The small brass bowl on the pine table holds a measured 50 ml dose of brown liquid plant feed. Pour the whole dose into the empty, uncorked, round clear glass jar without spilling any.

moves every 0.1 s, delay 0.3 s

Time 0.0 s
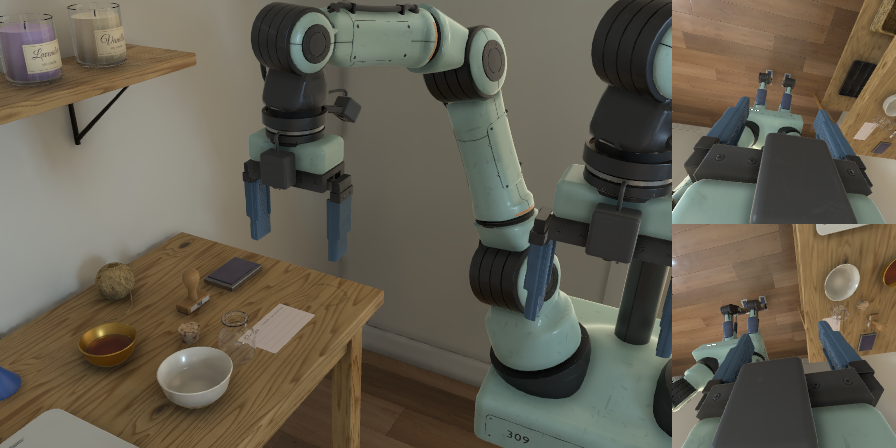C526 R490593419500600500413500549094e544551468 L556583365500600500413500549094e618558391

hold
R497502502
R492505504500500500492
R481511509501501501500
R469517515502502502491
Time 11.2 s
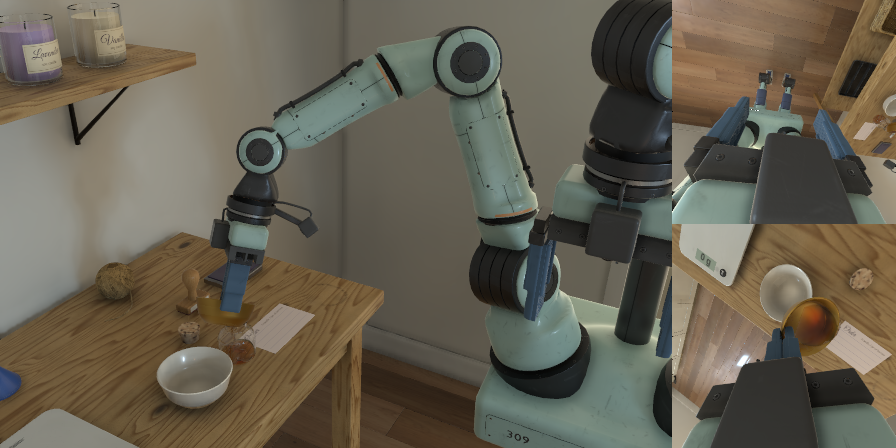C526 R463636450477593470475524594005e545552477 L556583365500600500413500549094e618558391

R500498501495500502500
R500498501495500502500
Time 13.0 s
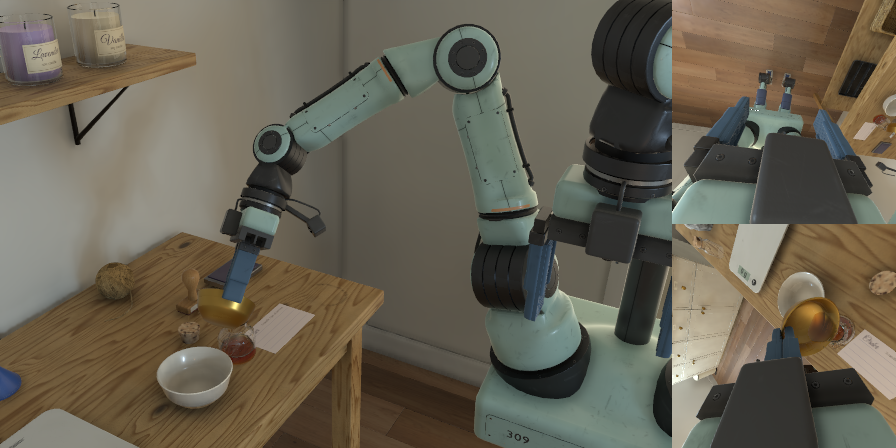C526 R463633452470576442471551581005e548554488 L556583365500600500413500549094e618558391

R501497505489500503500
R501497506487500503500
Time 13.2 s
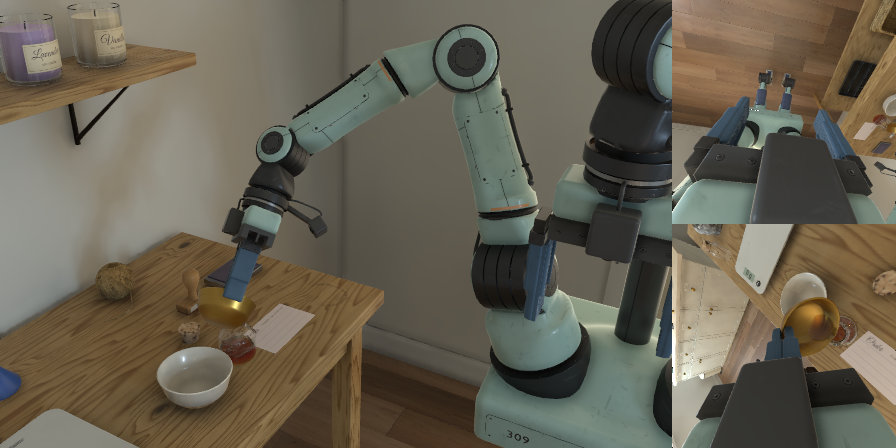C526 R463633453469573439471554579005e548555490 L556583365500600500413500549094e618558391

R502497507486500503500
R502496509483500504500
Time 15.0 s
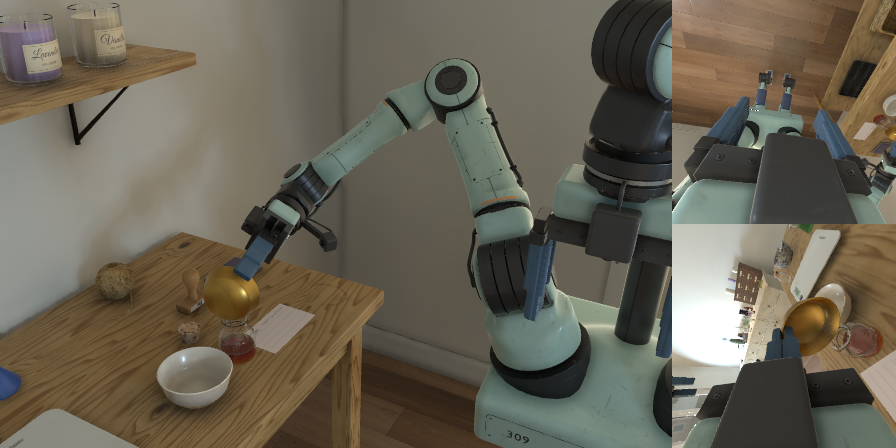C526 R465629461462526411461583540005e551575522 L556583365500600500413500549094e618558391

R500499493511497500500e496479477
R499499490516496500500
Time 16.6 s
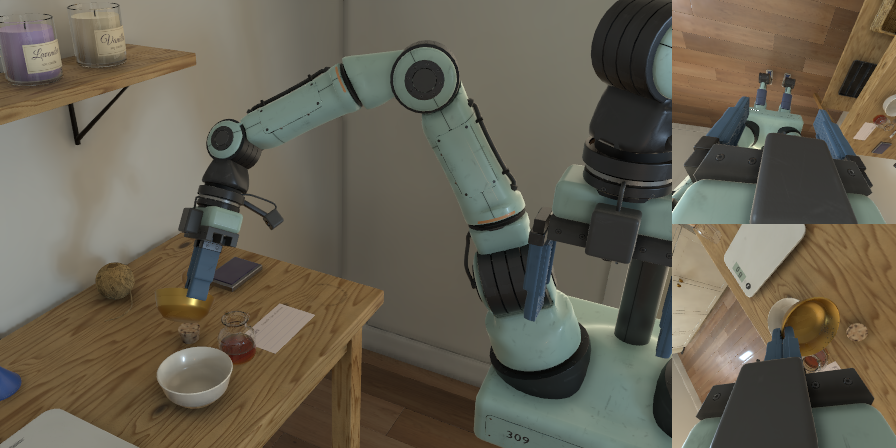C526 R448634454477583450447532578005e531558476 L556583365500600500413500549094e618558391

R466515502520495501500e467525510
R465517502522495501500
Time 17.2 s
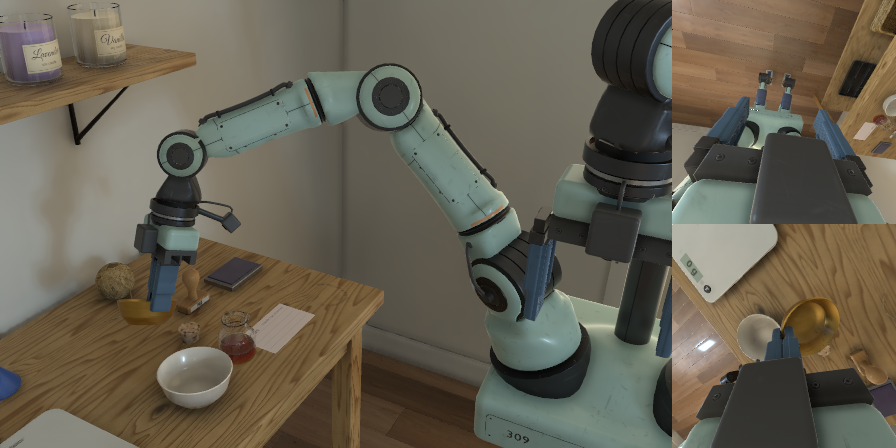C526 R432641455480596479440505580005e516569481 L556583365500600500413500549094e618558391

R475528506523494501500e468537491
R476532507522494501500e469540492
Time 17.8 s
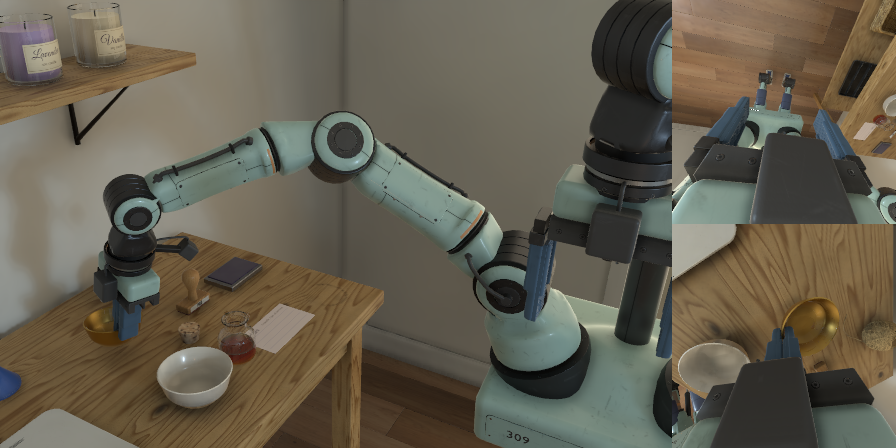C526 R419655458479597515432474569005e500587476 L556583365500600500413500549094e618558391

R499511501
R500507500
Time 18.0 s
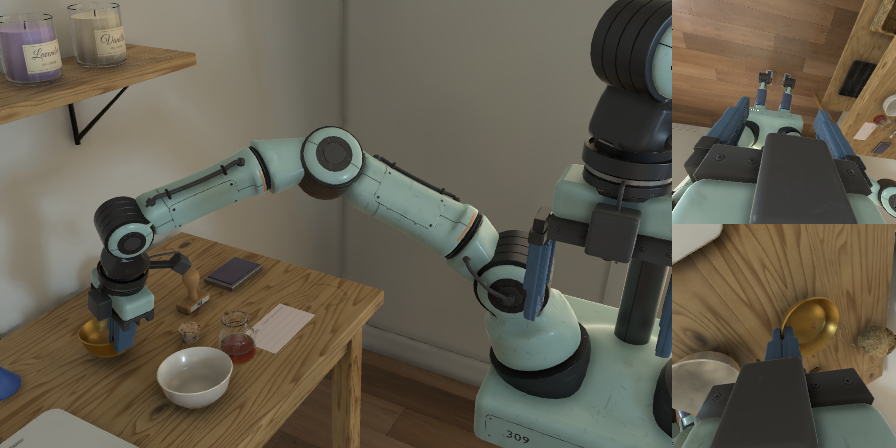C526 R417660459479596520432471567005e497591476 L556583365500600500413500549094e618558391

hold
R500502500500500500523
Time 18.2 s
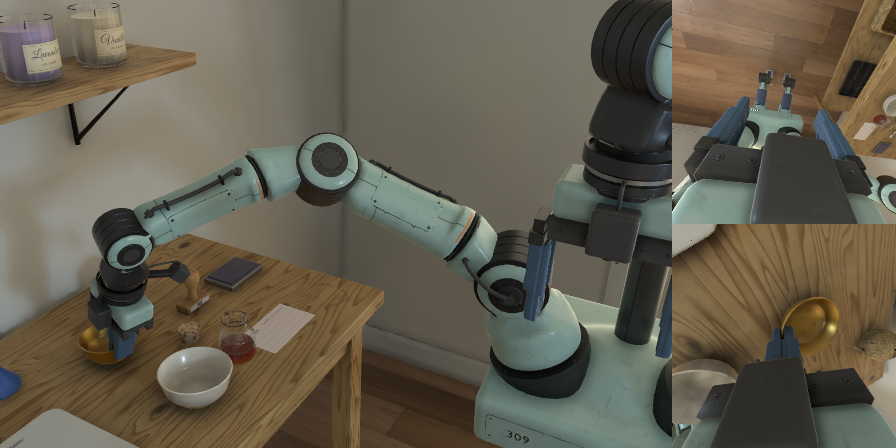C526 R417663459479595521431470566005e497593477 L556583365500600500413500549094e618558391

hold
hold
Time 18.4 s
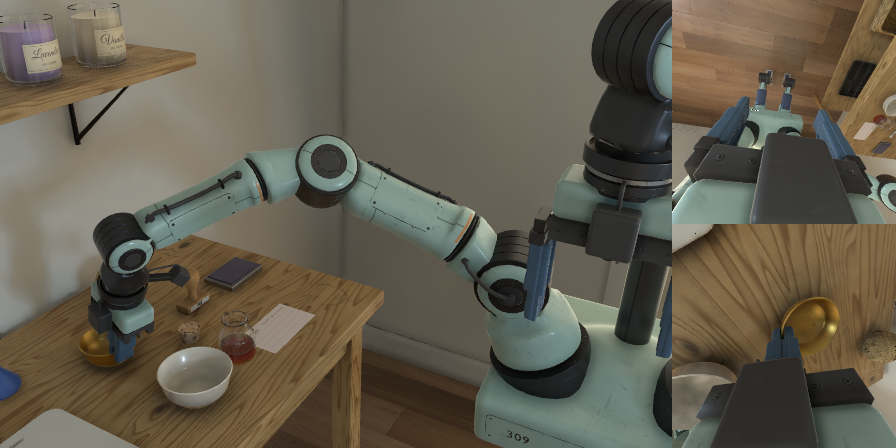C526 R417663459479595521431470566005e497593477 L556583365500600500413500549094e618558391

hold
R501498500
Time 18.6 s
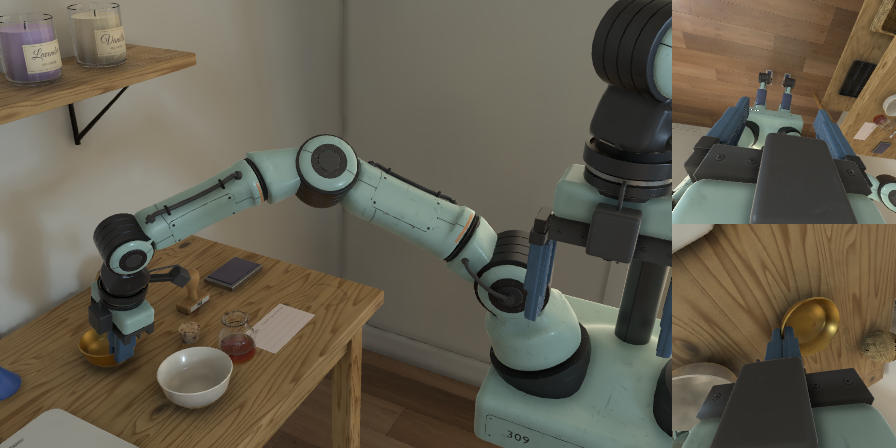C526 R417663459479595521431470566028e497593477 L556583365500600500413500549094e618558391

R502495499
R503488498
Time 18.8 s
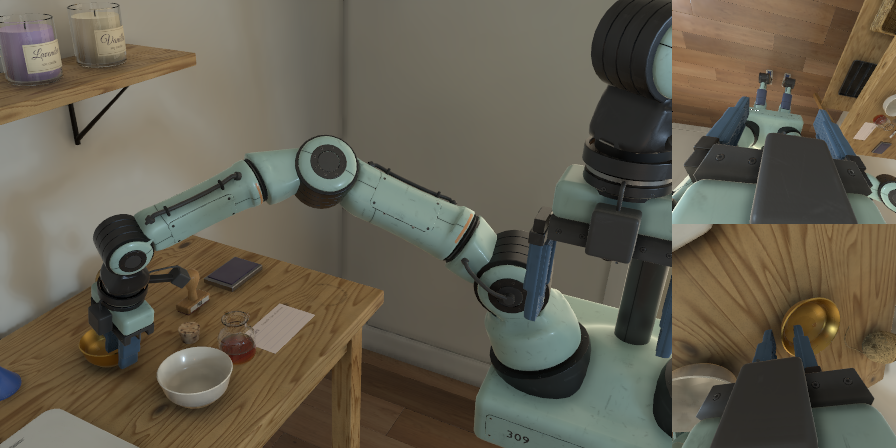C526 R417663459479595521431470566028e497593477 L556583365500600500413500549094e618558391

R504479496
R506469494500500500540
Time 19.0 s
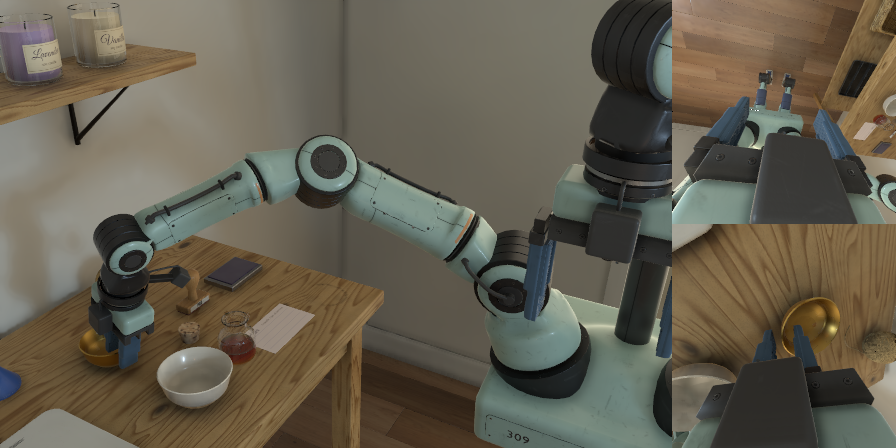C526 R417662459479595521431470566028e497593477 L556583365500600500413500549094e618558391

R507460493500500500540
R507454493500500500540
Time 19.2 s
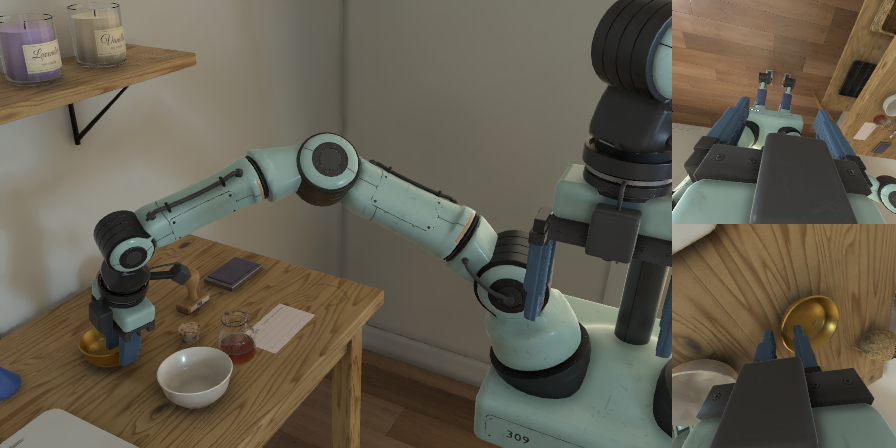C526 R418660458479595521431470566028e498591477 L556583365500600500413500549094e618558391

R507451493500500500528
R506451493
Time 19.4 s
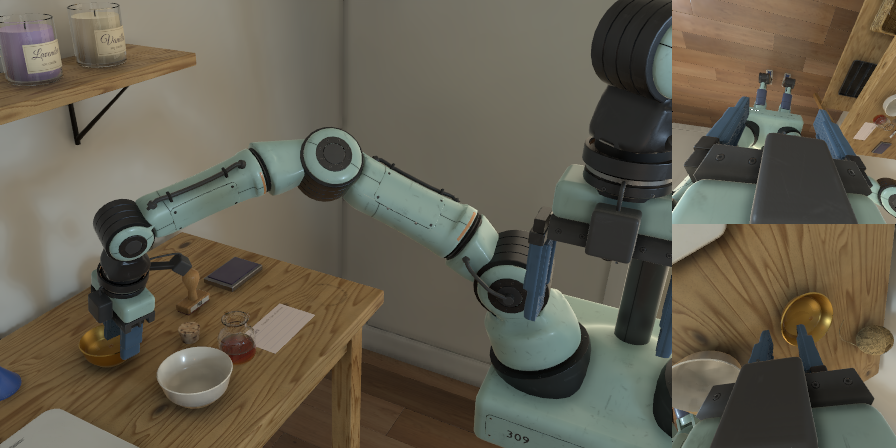C526 R419652457479595521431470566076e499588476 L556583365500600500413500549094e618558391

R505455494
R504461496
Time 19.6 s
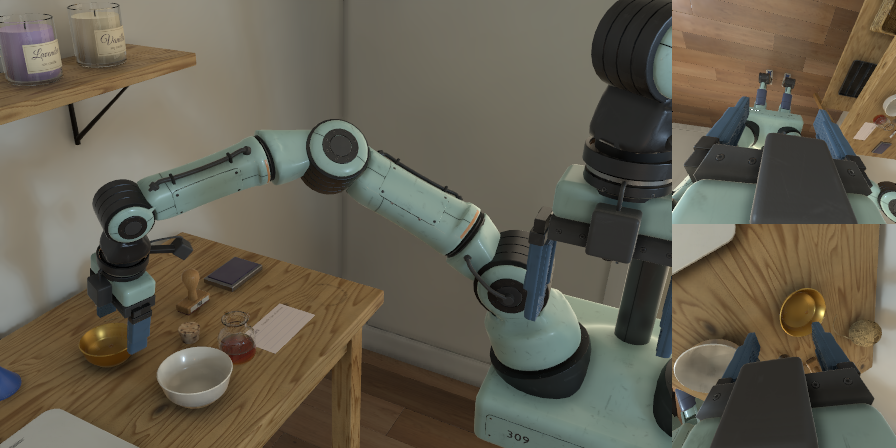C526 R420645456479595521431470566094e501585475 L556583365500600500413500549094e618558391

R503472498
R502482499
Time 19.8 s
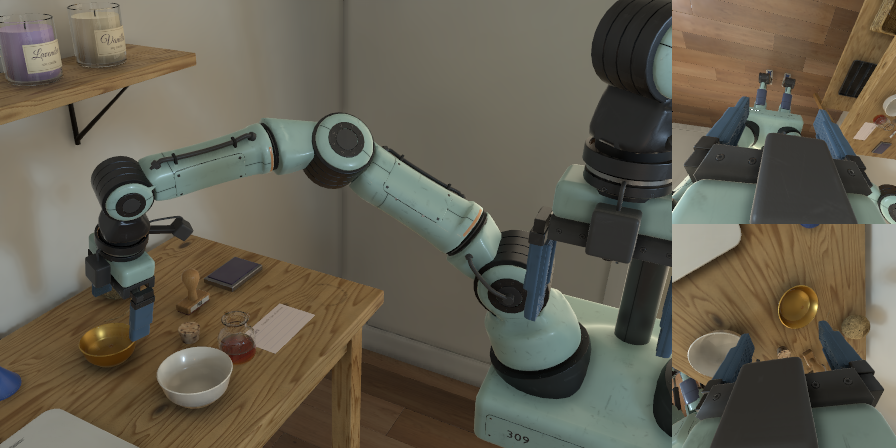C526 R421637455478595521431470566094e502583474 L556583365500600500413500549094e618558391

R501491499
hold
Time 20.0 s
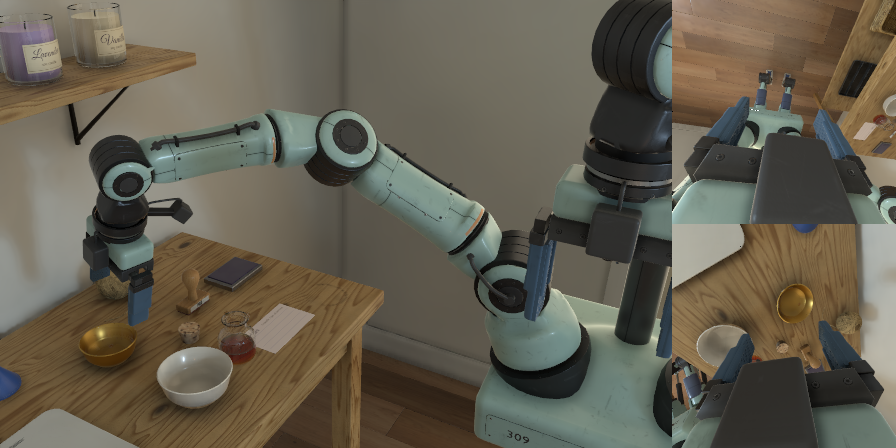C526 R422631454479595521431470566094e503582472 L556583365500600500413500549094e618558391

hold
hold
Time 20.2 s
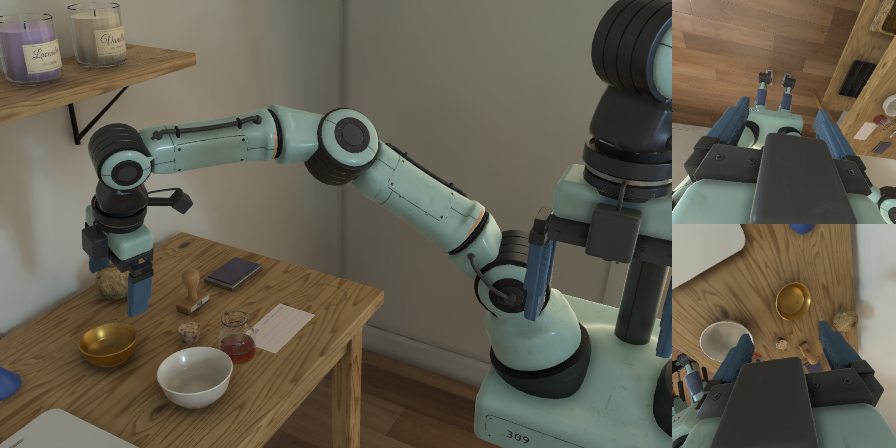C526 R422629454479595521431470566094e503581472 L556583365500600500413500549094e618558391

hold
hold
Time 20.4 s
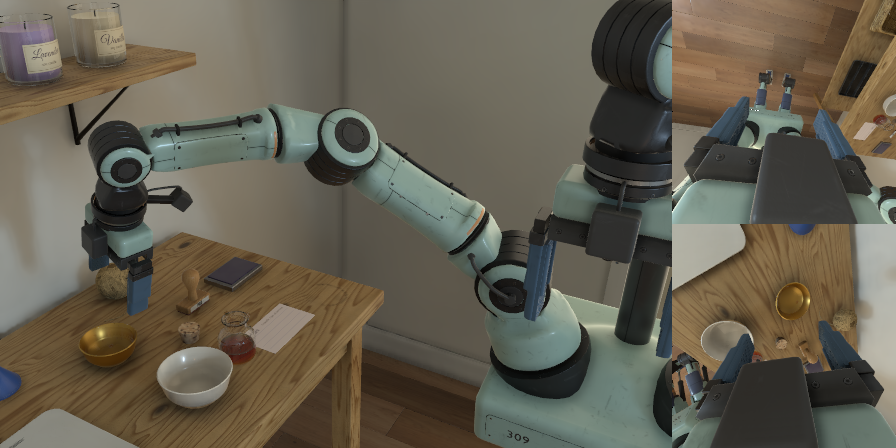C526 R422629454479595521431470566094e503581472 L556583365500600500413500549094e618558391

hold
hold
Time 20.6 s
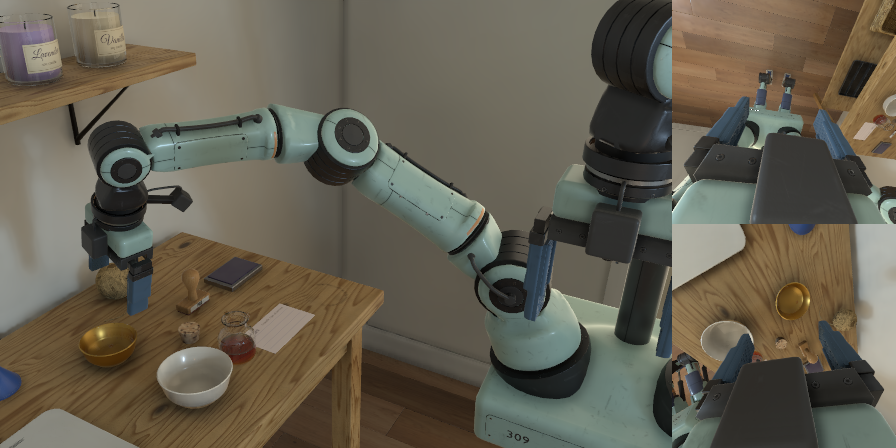C526 R422629454479595521431470566094e503582472 L556583365500600500413500549094e618558391

hold
hold
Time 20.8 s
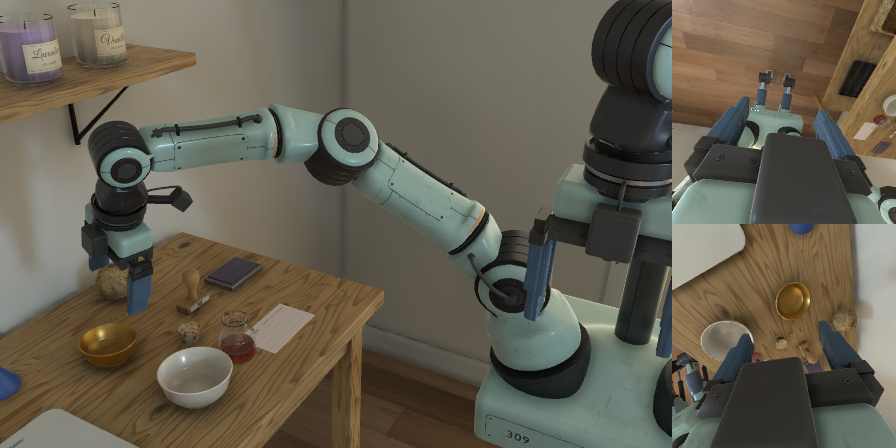C526 R422629454479595521431470566094e503582472 L556583365500600500413500549094e618558391

hold
hold
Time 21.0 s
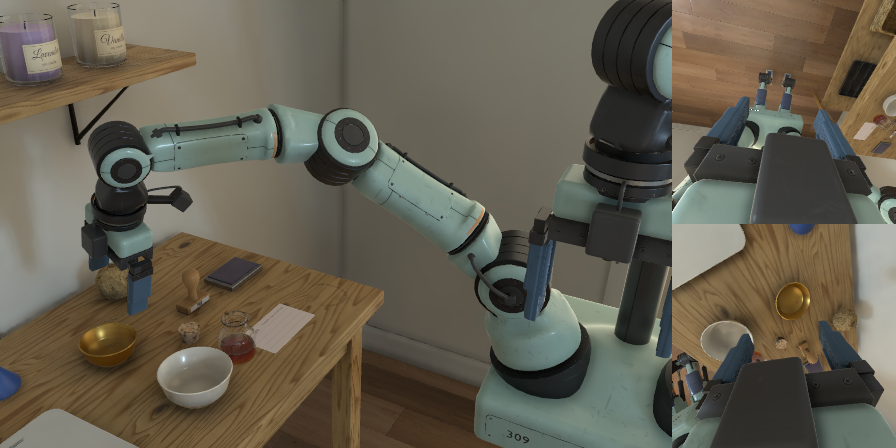C526 R422629454479595521431470566094e503582472 L556583365500600500413500549094e618558391

hold
hold
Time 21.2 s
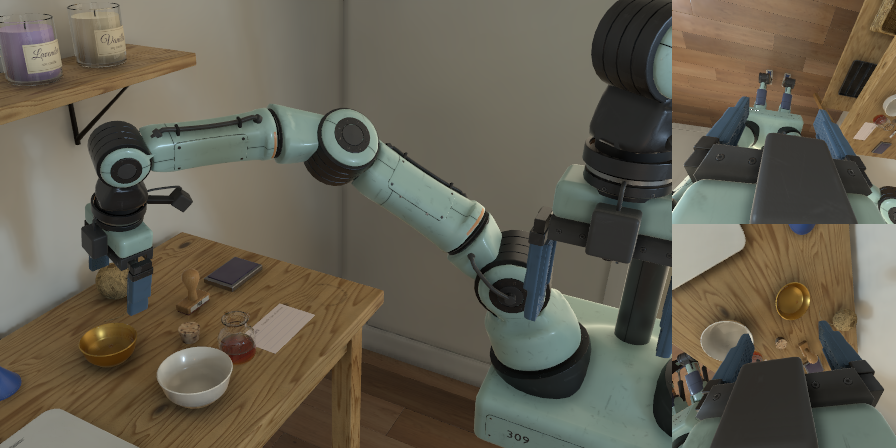C526 R422629454479595521431470566094e503582472 L556583365500600500413500549094e618558391

hold
hold
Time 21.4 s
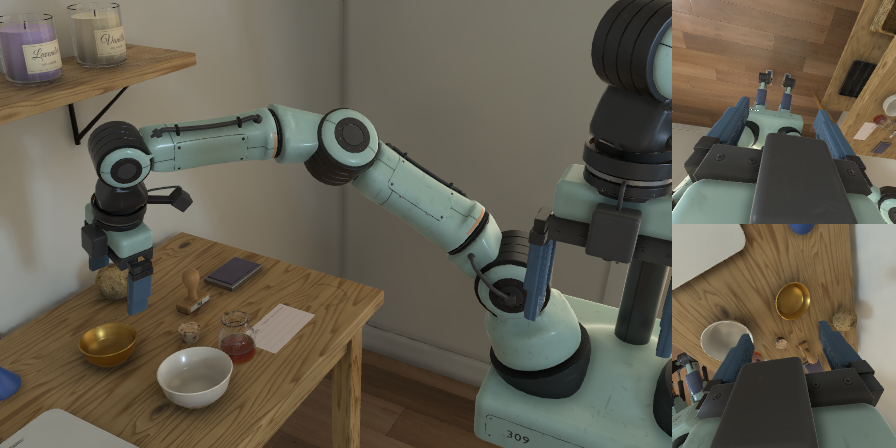C526 R422629454479595521431470566094e503582472 L556583365500600500413500549094e618558391

hold
hold
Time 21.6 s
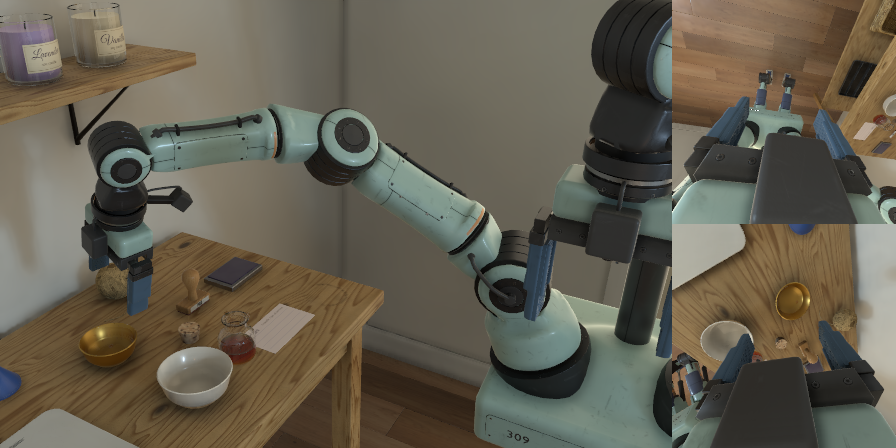C526 R422629454479595521431470566094e503582472 L556583365500600500413500549094e618558391

done
